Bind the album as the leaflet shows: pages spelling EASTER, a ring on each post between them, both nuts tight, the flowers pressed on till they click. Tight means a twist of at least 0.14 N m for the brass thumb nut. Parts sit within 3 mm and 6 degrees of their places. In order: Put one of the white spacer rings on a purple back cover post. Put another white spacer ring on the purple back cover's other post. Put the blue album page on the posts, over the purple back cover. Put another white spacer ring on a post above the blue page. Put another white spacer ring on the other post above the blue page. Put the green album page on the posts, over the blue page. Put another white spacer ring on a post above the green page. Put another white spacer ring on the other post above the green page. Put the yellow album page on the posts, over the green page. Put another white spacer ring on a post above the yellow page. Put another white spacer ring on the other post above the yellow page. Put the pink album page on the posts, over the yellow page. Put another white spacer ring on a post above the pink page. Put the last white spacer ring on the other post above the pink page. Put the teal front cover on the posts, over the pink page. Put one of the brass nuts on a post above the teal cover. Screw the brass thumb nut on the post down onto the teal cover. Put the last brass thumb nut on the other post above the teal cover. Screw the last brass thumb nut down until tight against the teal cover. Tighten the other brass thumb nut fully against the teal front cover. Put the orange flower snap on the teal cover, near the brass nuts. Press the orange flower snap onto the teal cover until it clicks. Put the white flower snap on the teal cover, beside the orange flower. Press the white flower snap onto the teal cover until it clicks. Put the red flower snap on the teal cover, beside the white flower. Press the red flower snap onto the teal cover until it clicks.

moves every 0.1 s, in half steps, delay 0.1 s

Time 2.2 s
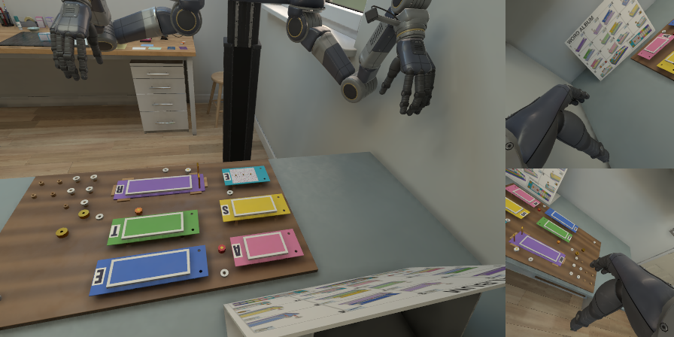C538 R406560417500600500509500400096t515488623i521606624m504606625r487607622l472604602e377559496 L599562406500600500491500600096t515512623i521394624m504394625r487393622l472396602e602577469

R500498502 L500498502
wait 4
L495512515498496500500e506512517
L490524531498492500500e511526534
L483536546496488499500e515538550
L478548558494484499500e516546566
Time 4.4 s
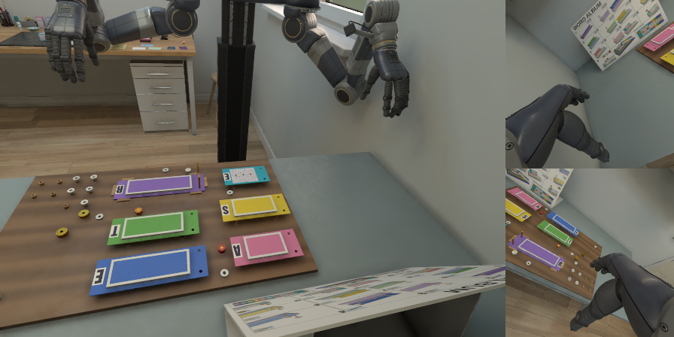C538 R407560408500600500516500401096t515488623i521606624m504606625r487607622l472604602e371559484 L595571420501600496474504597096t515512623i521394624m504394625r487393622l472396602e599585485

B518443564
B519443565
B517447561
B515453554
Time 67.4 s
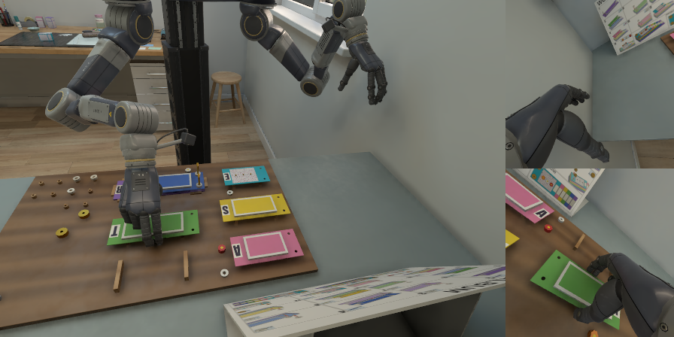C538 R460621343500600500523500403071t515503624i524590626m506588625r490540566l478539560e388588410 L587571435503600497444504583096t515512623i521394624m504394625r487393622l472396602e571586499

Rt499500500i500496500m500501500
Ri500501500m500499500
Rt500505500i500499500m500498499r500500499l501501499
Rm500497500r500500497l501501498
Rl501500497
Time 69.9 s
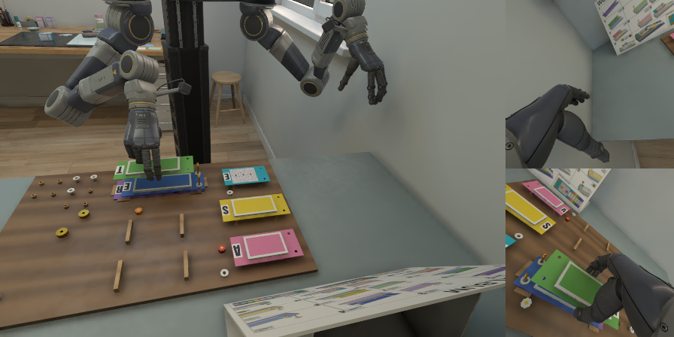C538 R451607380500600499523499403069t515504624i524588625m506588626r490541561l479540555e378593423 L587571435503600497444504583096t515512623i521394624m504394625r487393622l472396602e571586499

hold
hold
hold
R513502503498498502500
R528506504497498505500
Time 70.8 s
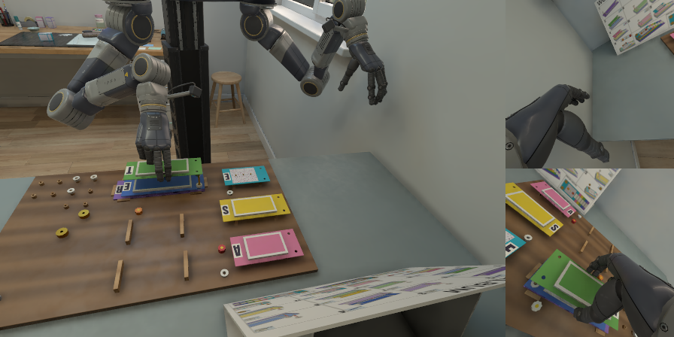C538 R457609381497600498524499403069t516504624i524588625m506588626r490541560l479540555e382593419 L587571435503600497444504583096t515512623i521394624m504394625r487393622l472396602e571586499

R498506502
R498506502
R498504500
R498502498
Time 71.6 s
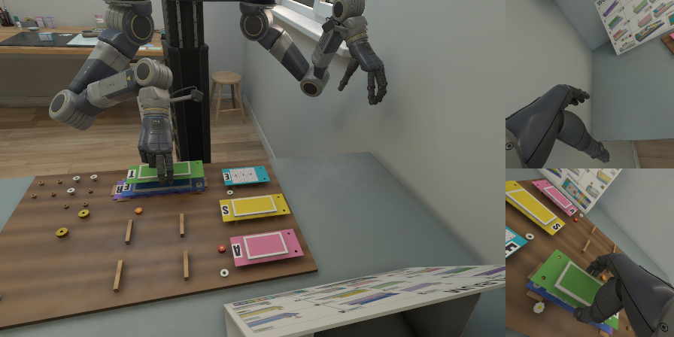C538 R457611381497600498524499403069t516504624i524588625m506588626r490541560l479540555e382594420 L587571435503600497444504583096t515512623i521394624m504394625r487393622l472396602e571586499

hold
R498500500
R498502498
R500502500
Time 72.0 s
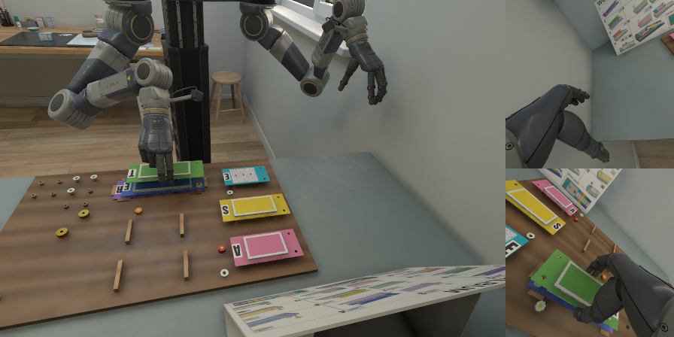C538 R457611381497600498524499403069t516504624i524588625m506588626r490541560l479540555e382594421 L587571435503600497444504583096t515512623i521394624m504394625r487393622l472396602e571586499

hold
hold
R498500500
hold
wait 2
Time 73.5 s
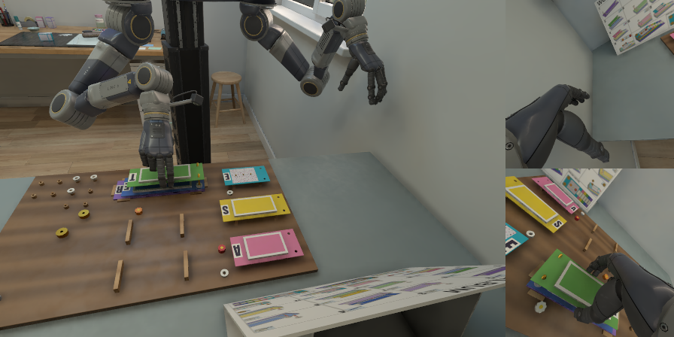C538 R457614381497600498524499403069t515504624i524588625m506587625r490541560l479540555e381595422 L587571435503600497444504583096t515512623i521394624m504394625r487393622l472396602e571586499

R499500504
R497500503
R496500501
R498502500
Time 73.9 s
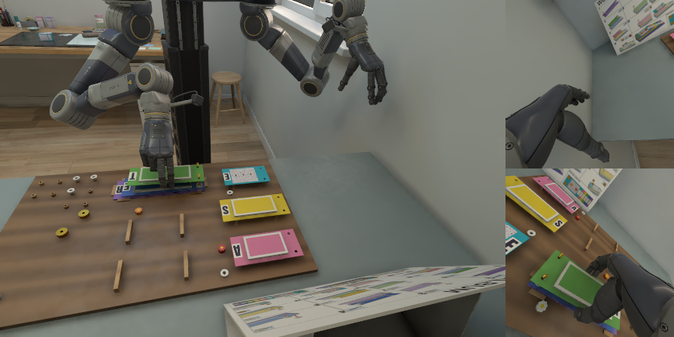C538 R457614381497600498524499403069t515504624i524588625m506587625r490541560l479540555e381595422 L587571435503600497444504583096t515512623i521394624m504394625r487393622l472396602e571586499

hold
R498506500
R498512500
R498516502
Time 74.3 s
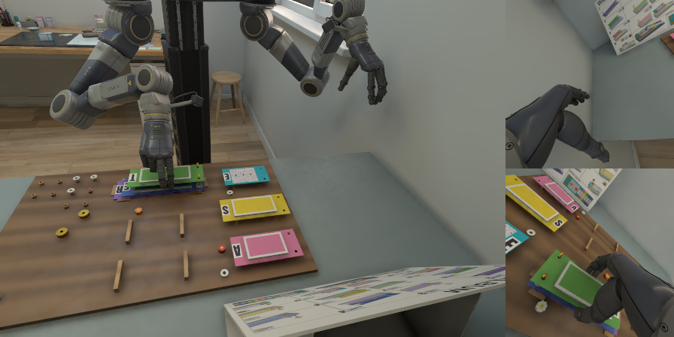C538 R457615381497600498524499403069t515504624i524588625m506587625r490541560l479540555e381595423 L587571435503600497444504583096t515512623i521394624m504394625r487393622l472396602e571586499

R498516502
R498514500
R498512500t500504501m500498500
R498508502t500501500i500499500m500499500
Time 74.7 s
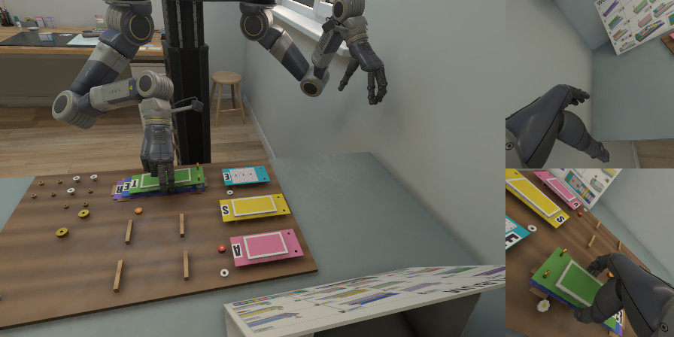C538 R457619381497600498524499403069t515504624i524588625m506587625r490541560l479540555e381597425 L587571435503600497444504583096t515512623i521394624m504394625r487393622l472396602e571586499

Rt500499500i500501500m500501500
Rt500498500i500502500m500502500
Rt500497500i500504500m500504500
Rt500496500i500505500m500505500
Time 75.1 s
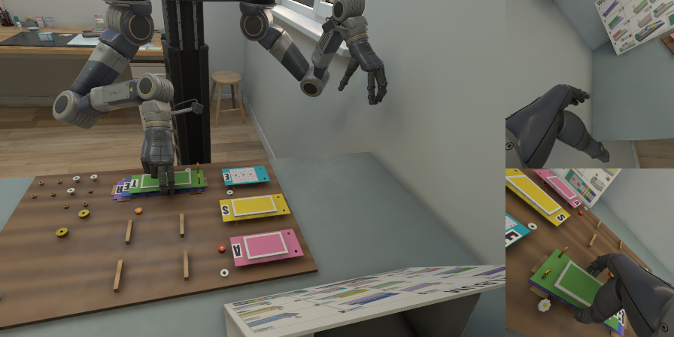C538 R457620381497600498524499403072t515502624i524589625m506589625r490541560l479540555e380597426 L587571435503600497444504583096t515512623i521394624m504394625r487393622l472396602e571586499

Rt500496500i500506500m500506500r500500502l500500502
Rr500499504l500499503
Rt500499500i500502500r500499504
Rr500500502l501499503
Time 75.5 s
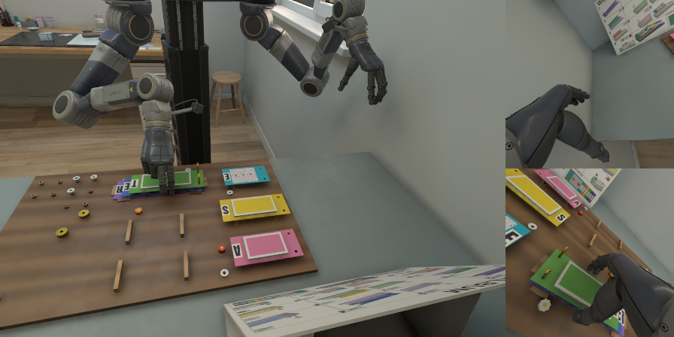C538 R457620381497600498524499403083t515498624i524595625m507595625r490541562l478540556e380597426 L587571435503600497444504583096t515512623i521394624m504394625r487393622l472396602e571586499

Rt500501500r500500502l500500502
hold
Rl500500501
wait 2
R500492500
R500480500
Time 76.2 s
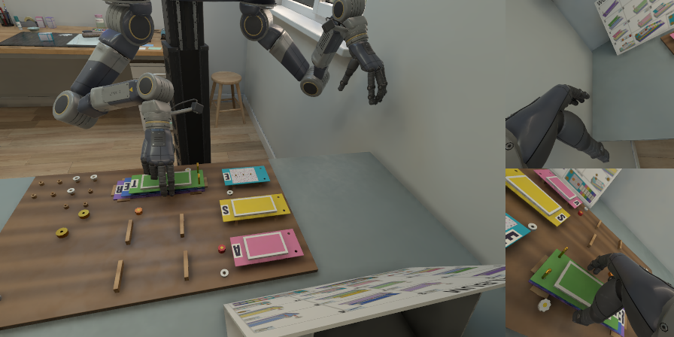C538 R457620381497600498524499403082t515498624i524595625m507595625r490540566l479539560e380597426 L587571435503600497444504583096t515512623i521394624m504394625r487393622l472396602e571586499

R498458502e506482470
R498440502
R500450502
R500472502
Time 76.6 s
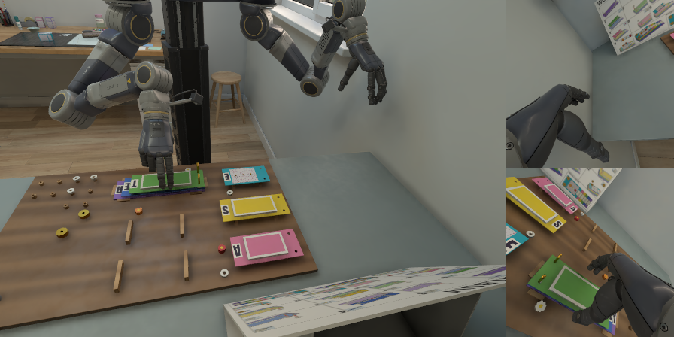C538 R457611381497600498524499403082t515498624i524595625m507595625r490540566l479539560e382594421 L587571435503600497444504583096t515512623i521394624m504394625r487393622l472396602e571586499

R498488500
hold
hold
R498500502
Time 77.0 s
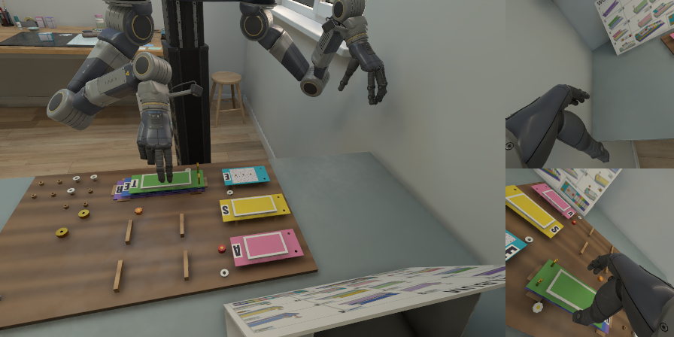C538 R457608381497600498524499403082t515498624i524595625m507595625r490540566l479539560e383593418 L587571435503600497444504583096t515512623i521394624m504394625r487393622l472396602e571586499

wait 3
Rt500499500i499501500m499494500
Rt500496500i496505500m498474492
Rt500492500i493508499m499454470
Rt500491499i493508498m501457455
Rm502476460
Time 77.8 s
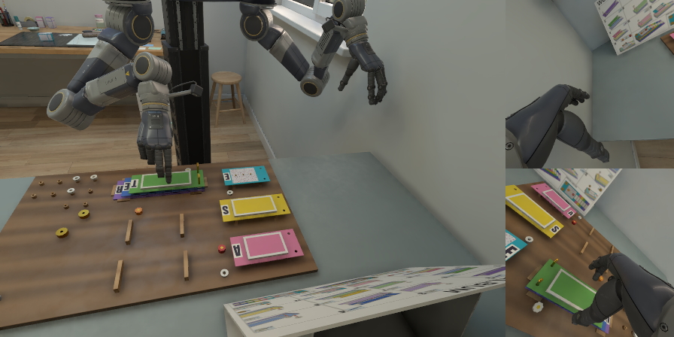C538 R457608381497600498524499403075t515494624i520601625m504567615r490540566l479539560e383593418 L587571435503600497444504583096t515512623i521394624m504394625r487393622l472396602e571586499

Ri498502499
Ri499501500m500499492
hold
hold
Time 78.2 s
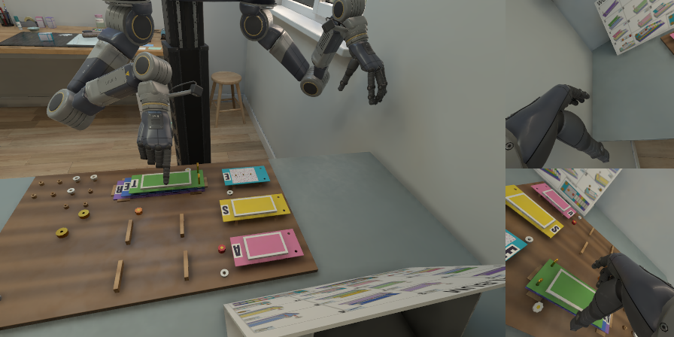C538 R457608381497600498524499403072t515488623i516606624m506543575r490540566l479539560e383593418 L587571435503600497444504583096t515512623i521394624m504394625r487393622l472396602e571586499

R492500490500502500500t500504501i500490502
R481500477500504498500t500511502i500488502
R469500462501506496500t500512501i500488501
R460500445501508496500t500512499i500488493e478492511
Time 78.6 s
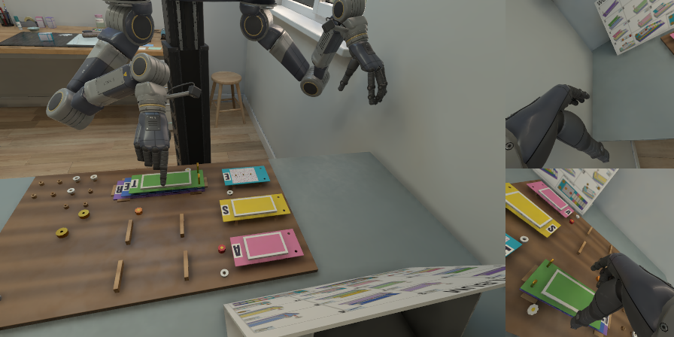C538 R454608377498600498522499403059t515495625i515595626m506543574r490540566l479539560e380593420 L587571435503600497444504583096t515512623i521394624m504394625r487393622l472396602e571586499

R448500427501512496500t500510494i500489489e475488509
R439500417501514496500t500511488i501488483e477488509
R437500413501512494500t500511484i501490488e480488504
R437500413499512494500t501510487i501490493e484486499
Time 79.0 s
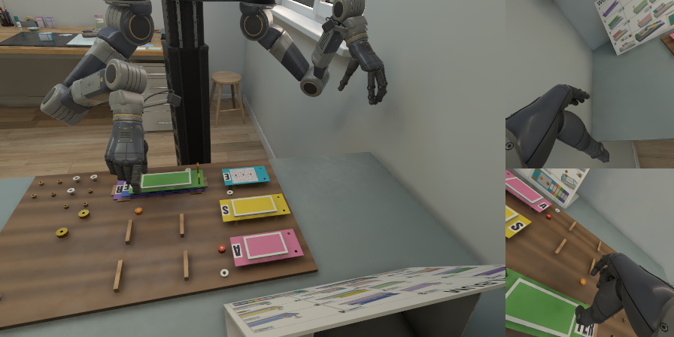C538 R444608363500600500515500401039t516508619i516581614m506543574r490540566l479539560e377591422 L587571435503600497444504583096t515512623i521394624m504394625r487393622l472396602e571585499

R437500413499514494500t501512493i501490499e489484494
R439500413499514494500t501510498i500495500e494482489
R439500413499514494500t500504499i500496500e496480482
R439500415499514494500i500498500
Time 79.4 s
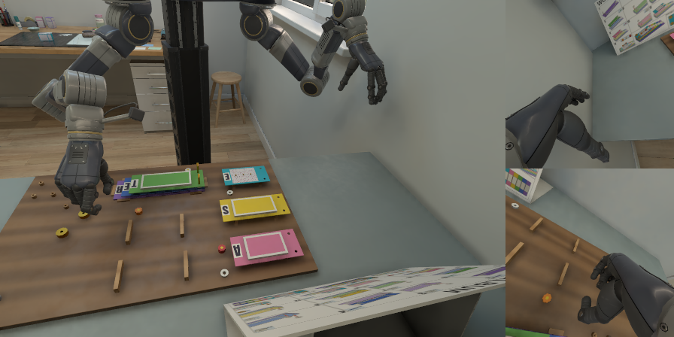C538 R431609344505600500505500400019t517522607i517569608m506543574r490540566l479539560e374587420 L587571435503600497444504583096t515512623i521394624m504394625r487393622l472396602e571585499

R439500415499514494500t500499500
R439500415499512494500t500503500
R439500415499512496500t501504500e509468467
R439502415497514497500t500502499i500497499m500500499r500500499l500500499e512464463
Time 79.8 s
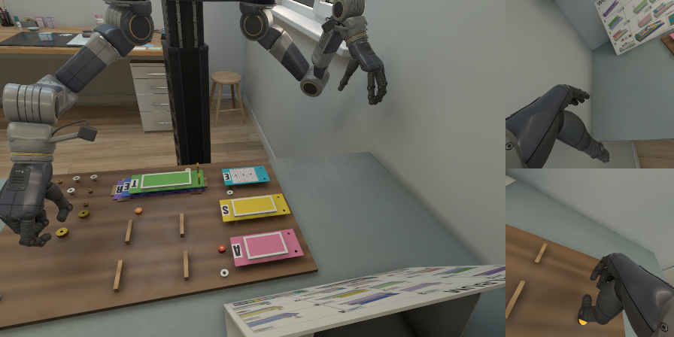C538 R417609324509600500495500400017t517523607i517567608m506543574r490540566l479539560e374582415 L587571435503600497444504583096t515512623i521394624m504394625r487393622l472396602e571586499

R439508415497514495500t500502500i500500499m500501500r500500501l501500500
R444520420499512494500t500501500
R461536443497510497500i500501500m500500501r500500501
R479546470
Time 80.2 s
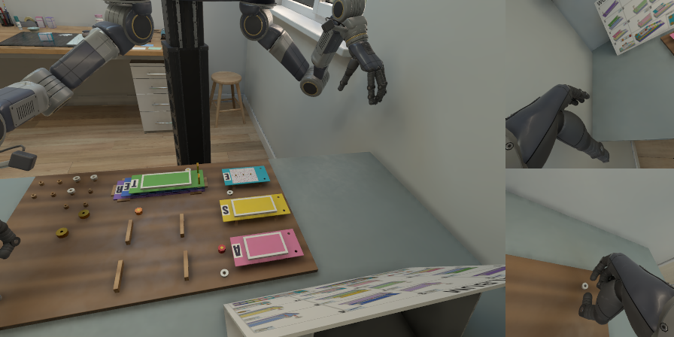C538 R404612305514599499485501401014t517527606i517567607m506544574r490540566l479539560e379575407 L587571435503600497444504583096t515512623i521394624m504394625r487393622l472396602e570586499

R492540491
R500526500
hold
hold
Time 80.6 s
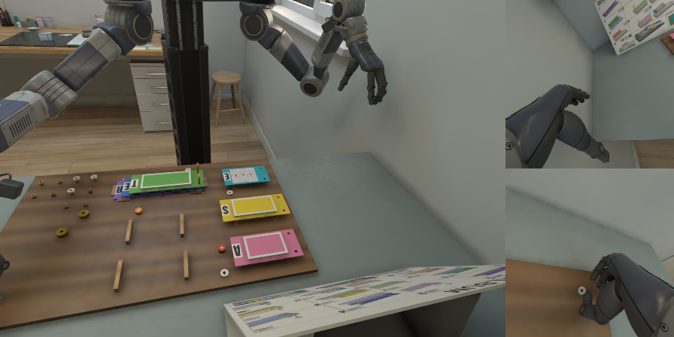C538 R401620301514599497483500401013t517527606i517567607m506543574r490540566l479539560e382576405 L587571435503600497444504583096t515512623i521394624m504394625r487393622l472396602e570586499

R501500504
hold
hold
hold
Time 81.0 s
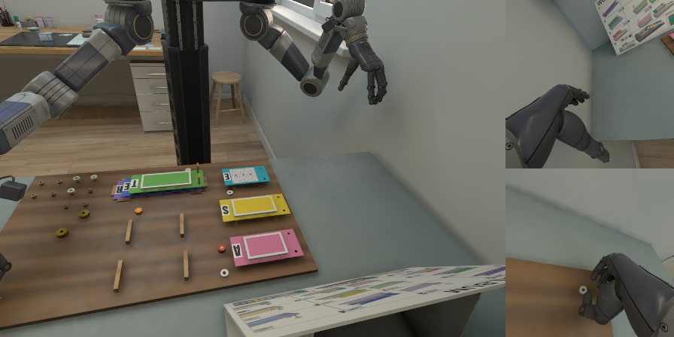C538 R401620301514599497483500401013t517527606i517567607m506543574r490540566l479539560e382577405 L587571435503600497444504583096t515512623i521394624m504394625r487393622l472396602e570585499

R500498502
R500500502
R502512502
R504524501502500500500
R504526501
R502520502
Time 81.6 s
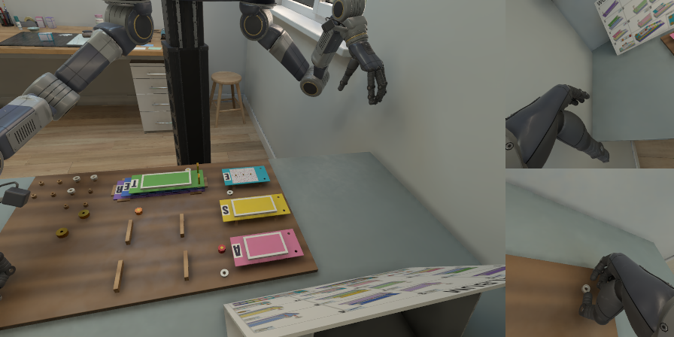C538 R402624301514599498483501401013t517527606i517567607m506543574r490540566l479539560e383577405 L587571435503600497444504583096t515512623i521394624m504394625r487393622l472396602e570586499

R500516502
R500510502
hold
hold
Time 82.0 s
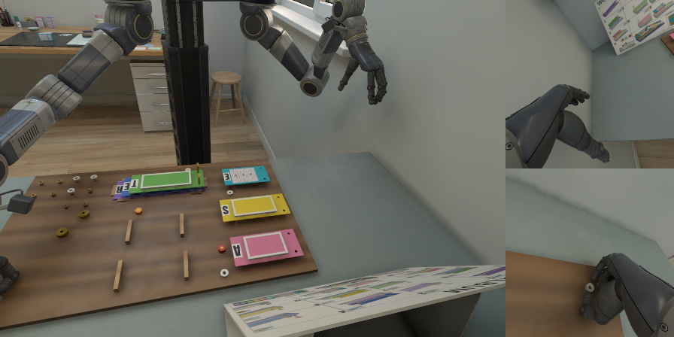C538 R402627301514599498483500401013t517527606i517567607m506543574r490540566l479539560e384578405 L587571435503600497444504583096t515512623i521394624m504394625r487393622l472396602e570585499

Rt500504500i500496500
hold
Ri500496500
Rt501503501i501496501
Ri500496501
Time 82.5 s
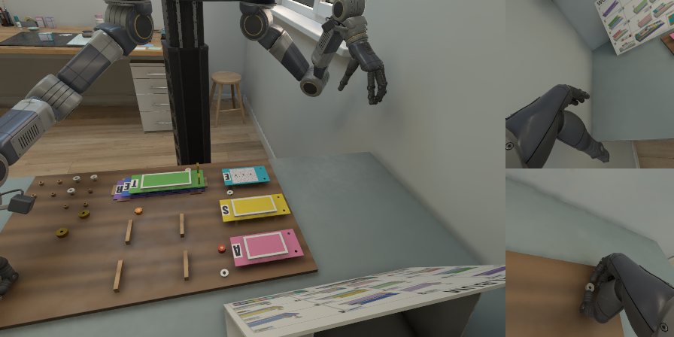C538 R402627301514599498483500401008t517531606i518563607m506543574r490540566l479539560e384578405 L587571435503600497444504583096t515512623i521394624m504394625r487393622l472396602e570586499

Ri500495500
Rt500503500i500495500
Rt500503500i500497500
Rt500500499i500499499m500500499r500500499l500500499
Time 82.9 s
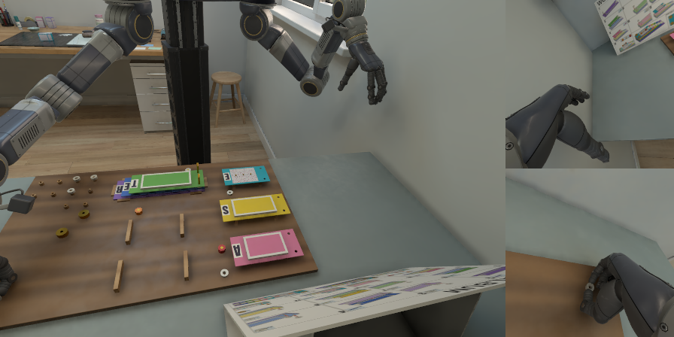C538 R402627301514599498483500401004t518533607i518559608m506543574r490540566l479539560e384578405 L587571435503600497444504583096t515512623i521394624m504394625r487393622l472396602e570586499

Rt500500499i500499499m500500497r500500497l500500498
Rl500500497
Rt500502499i500497499m500500497r500500497
Rm500500497r500500497l500500498
hold
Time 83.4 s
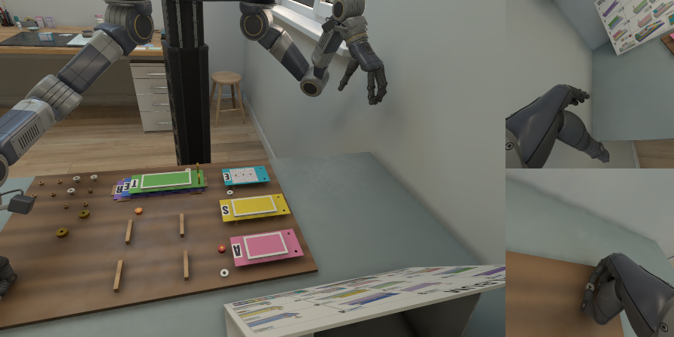C538 R402627301514599498483500401004t518533606i518559607m506543571r490540563l479539557e384578405 L587571435503600497444504583096t515512623i521394624m504394625r487393622l472396602e570586499

hold
R499494504m500500499r499501499l500501499
R499482504
R498460502e489482494
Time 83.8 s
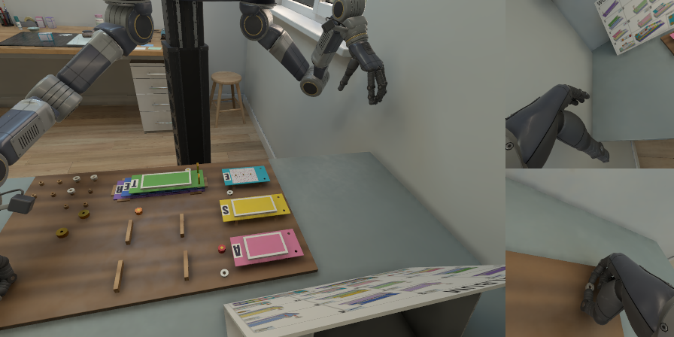C538 R402627301514599498483501401003t518533606i518559608m506543569r490540561l479539556e384578405 L587571435503600497444504583096t515512623i521394624m504394625r487393622l472396602e570586499

R503440503e486476493
R516426517e484480499
R532424534500502500500
R551448557
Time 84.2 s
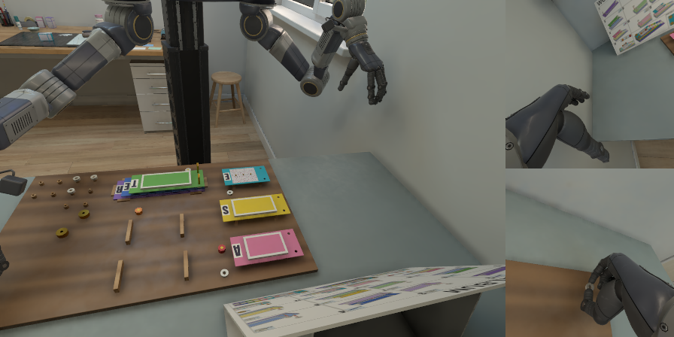C538 R403616302514599498483500401003t518533606i518559608m506543568r490541561l478540555e380575405 L587571435503600497444504583096t515512623i521394624m504394625r487393622l472396602e571585499

R565478574500502500500
R572494579502504500500e493530524
R574498578502504500500e500526518
R574500580502504500500e506528517
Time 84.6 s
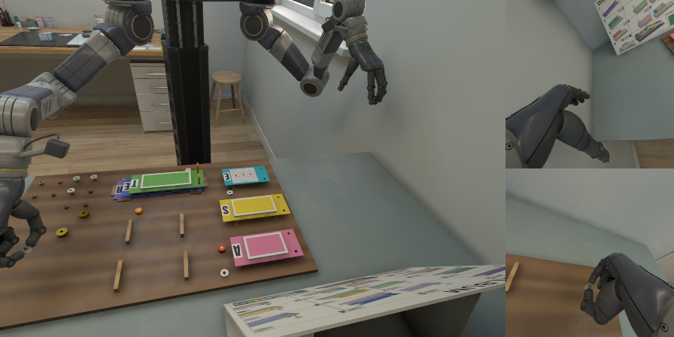C538 R416608316514599497481500402003t518533606i518559608m506543568r490541561l478540555e377580410 L587571435503600497444504583096t515512623i521394624m504394625r487393622l472396602e571586499

R576500580e513526512
R574502580500502500500e516524509
R574500580500504500500e521522504
R574500580e526520499
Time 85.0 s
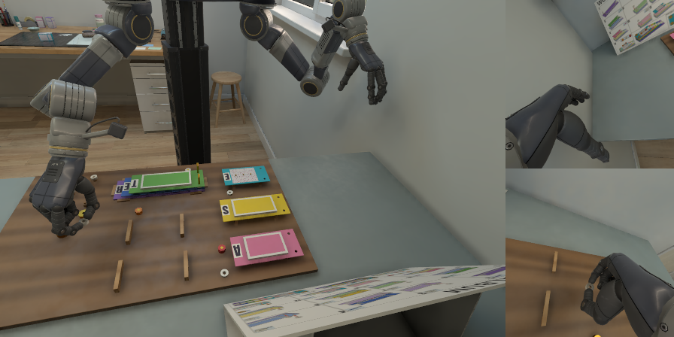C538 R432608333513599496478499402003t518533606i518559608m506543568r490541561l478540555e379586414 L587571435503600497444504583096t515512623i521394624m504394625r487393622l472396602e571585499

R574502580502502500500e531516493
R574500580502504500500e536514488
R574500580e542512485
R574500578500502500500e547510482
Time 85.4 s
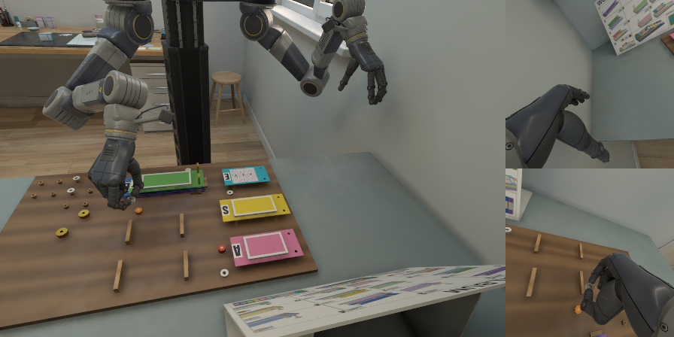C538 R449608350514599496475500403003t518533606i518559608m506543568r490541561l478540555e385590413 L587571435503600497444504583096t515512623i521394624m504394625r487393622l472396602e571586499

R574500578500504500500e553508481
R572500579e561506479
R570500577502502500500e565504480
R559500567502502500500e562502483
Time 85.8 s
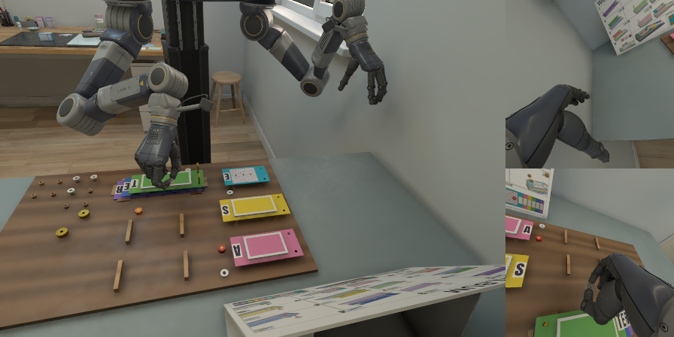C538 R467609369514599496473499404003t518533606i518559608m506543568r490541561l478540555e400592408 L587571435503600497444504583096t515512623i521394624m504394625r487393622l472396602e571586499

R548500551500502500500e552500487
R532500534
R517498521
R506498511
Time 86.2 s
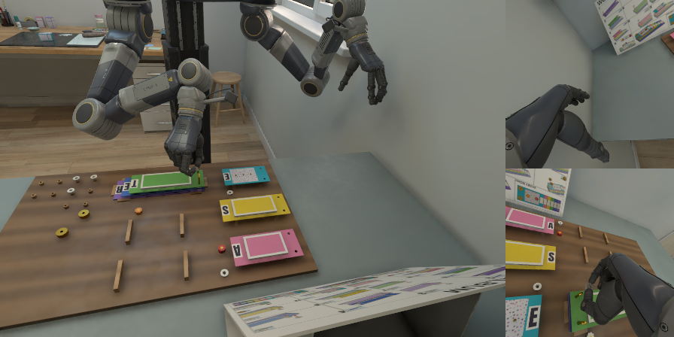C538 R476609379513599495471499404003t518533606i518559608m506543568r490541561l478540555e407592407 L587571435503600497444504583096t515512623i521394624m504394625r487393622l472396602e571586499

hold
hold
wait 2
R498512500
R498522500
